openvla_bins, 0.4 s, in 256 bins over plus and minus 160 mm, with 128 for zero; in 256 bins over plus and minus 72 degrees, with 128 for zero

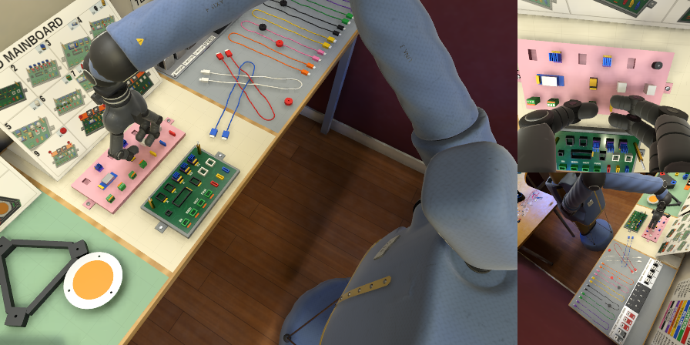R -303 -66 991, 1 54 84, 51 -73 46, 16, tips 0 -20 159, 15 18 160, -15 18 160. Base. Camera 1618, 3 -52 -85

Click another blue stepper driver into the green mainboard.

103 113 140 131 96 69 27 128 128 128 128 128 128 128 128 128 128 128 128
